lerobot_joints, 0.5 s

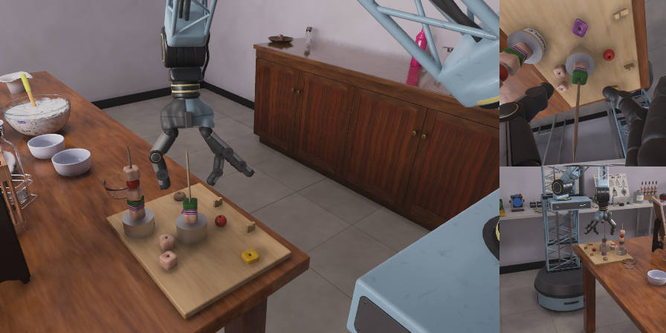R joints -40 46 -39 100 40 62 96, 661 174 163, -23 11 -97, -42 -91 0, 79, tips 0 -59 176, 30 119 162, 0 43 178, -30 124 157. Torso joints 507. Camera 0 510 594, 70 -53 -48, -59 -81 2
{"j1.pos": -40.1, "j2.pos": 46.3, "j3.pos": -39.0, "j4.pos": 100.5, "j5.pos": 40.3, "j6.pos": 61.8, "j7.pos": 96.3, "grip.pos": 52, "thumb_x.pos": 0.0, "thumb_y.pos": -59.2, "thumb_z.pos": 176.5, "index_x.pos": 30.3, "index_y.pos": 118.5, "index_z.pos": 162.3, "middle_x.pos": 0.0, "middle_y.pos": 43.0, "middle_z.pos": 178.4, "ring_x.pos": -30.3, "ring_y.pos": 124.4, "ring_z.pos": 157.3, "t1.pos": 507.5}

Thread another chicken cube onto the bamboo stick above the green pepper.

{"j1.pos": -49.1, "j2.pos": 40.6, "j3.pos": -41.0, "j4.pos": 109.5, "j5.pos": 38.9, "j6.pos": 51.1, "j7.pos": 97.8, "grip.pos": 36, "thumb_x.pos": 0.0, "thumb_y.pos": -41.0, "thumb_z.pos": 176.4, "index_x.pos": 30.3, "index_y.pos": 123.6, "index_z.pos": 157.1, "middle_x.pos": 0.0, "middle_y.pos": 34.8, "middle_z.pos": 178.4, "ring_x.pos": -30.3, "ring_y.pos": 124.5, "ring_z.pos": 157.5, "t1.pos": 507.4}
